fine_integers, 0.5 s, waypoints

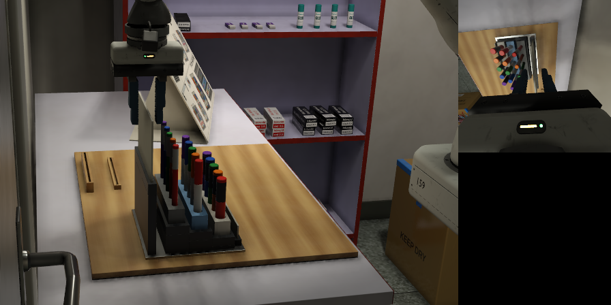R 678 -74 241, 0 1 -100, 100 -2 0, 29. Base. Camera 865 1089 630, -26 -90 -36, -97 26 4
67816,-7350,24144,-22388,-21976,-73,2901,0,0,0

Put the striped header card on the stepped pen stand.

65922,-7151,28685,-22388,-21974,47,6901,-18,0,0
